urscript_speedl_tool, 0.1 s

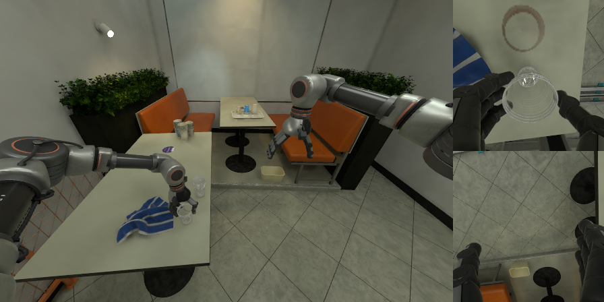R 241 315 484, 0 100 0, -99 0 13, 126, tips 0 -75 145, 23 74 147, 0 74 147, -23 74 147. L -194 602 444, 4 100 -1, 99 -5 -13, 63, tips 0 44 145, 23 -27 147, 0 -37 147, -23 -29 147. Base. Camera 678, 0 53 85, 100 0 0

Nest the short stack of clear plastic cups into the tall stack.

speedl(in_tool([0.000, 0.000, 0.000, 0.00, 0.00, 0.00]), a=5) # right
rq_move(0) # right
set_thumb([0.000, 0.000, 0.000]) # right
set_index([0.000, 0.000, 0.000]) # right
set_middle([0.000, 0.000, 0.000]) # right
set_ring([0.000, 0.000, 0.000]) # right
speedl(in_tool([0.000, 0.003, -0.060, 0.00, 0.00, 0.00]), a=5) # left
rq_move(159) # left
set_thumb([0.000, 0.000, 0.000]) # left
set_index([0.000, 0.000, 0.000]) # left
set_middle([0.000, 0.000, 0.000]) # left
set_ring([0.000, 0.000, 0.000]) # left
set_base([0.000, 0.000, 0.00])
